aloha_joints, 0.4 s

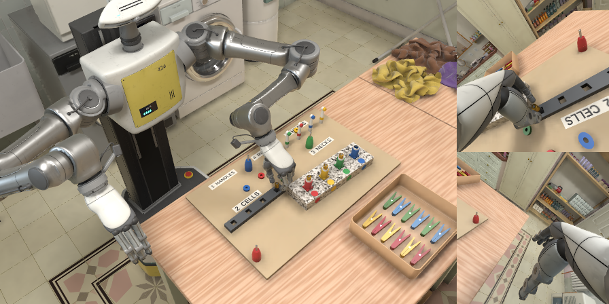R joints 54 89 -21 102 -98 86 -148, 567 -405 249, 0 0 -100, 100 -8 0, 104, tips 9 -10 133, 25 112 135, 7 113 135, -11 113 131. L joints 77 47 -75 122 48 -87 93, 626 58 62, 0 0 -100, -100 0 0, 14, tips 15 -29 134, 16 -72 135, 7 -47 80, -11 -43 71. Torso joints 618. Base. Camera 1128 -572 1076, -51 45 -73, 70 71 -6
[1.349, 0.812, -1.308, 2.128, 0.832, -1.519, 1.621, 0.13, 0.015, -0.029, 0.134, 0.016, -0.072, 0.135, 0.007, -0.047, 0.080, -0.011, -0.043, 0.071, 0.944, 1.546, -0.375, 1.782, -1.711, 1.503, -2.579, 1.00, 0.009, -0.010, 0.133, 0.025, 0.112, 0.135, 0.007, 0.113, 0.135, -0.011, 0.113, 0.131, 0.618, 0.000, 0.000, 0.000]

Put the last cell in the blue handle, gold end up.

[1.351, 0.817, -1.315, 2.126, 0.833, -1.502, 1.606, 0.02, 0.017, -0.037, 0.134, 0.017, -0.062, 0.136, 0.007, -0.047, 0.080, -0.011, -0.043, 0.071, 0.939, 1.546, -0.374, 1.784, -1.712, 1.499, -2.578, 1.00, 0.009, -0.010, 0.133, 0.025, 0.112, 0.135, 0.007, 0.113, 0.135, -0.011, 0.113, 0.131, 0.620, 0.000, 0.000, 0.000]
